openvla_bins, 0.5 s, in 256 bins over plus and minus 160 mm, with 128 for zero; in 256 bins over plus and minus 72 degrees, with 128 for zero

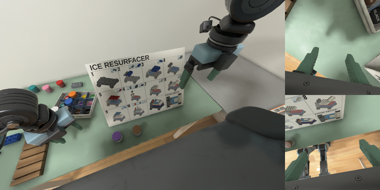R 189 -49 327, 0 60 80, 95 -26 20, 110. L -287 155 381, -1 59 80, 67 -59 44, 58. Base. Camera 476, 0 -60 -80

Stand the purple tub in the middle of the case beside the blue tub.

128 128 128 128 128 128 255 220 128 129 128 128 128 102 128 128 128
